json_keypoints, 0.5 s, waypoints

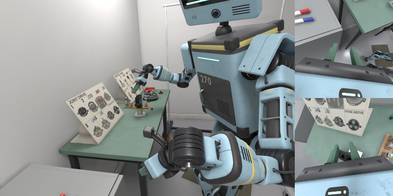R 423 -477 991, 64 23 -73, 11 -97 -21, 32. L 517 300 973, 32 -63 -71, -89 -45 0, 41. Base. Camera 604 722 1354, -22 -92 -33, -97 25 -7
{"right": {"points": [345.7, -504.9, 1078.3, 420.0, -451.6, 996.3, 425.8, -502.4, 985.2]}, "left": {"points": [478.8, 375.0, 1058.2, 489.6, 285.9, 973.1, 543.8, 313.4, 972.9]}, "base": [0.0, 0.0, 0.000]}

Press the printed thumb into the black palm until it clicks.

{"right": {"points": [357.5, -613.1, 1011.7, 438.5, -625.6, 920.3, 413.8, -671.6, 919.6]}, "left": {"points": [478.9, 375.0, 1058.4, 489.8, 285.9, 973.2, 544.0, 313.4, 973.0]}, "base": [0.0, -0.1, 0.000]}
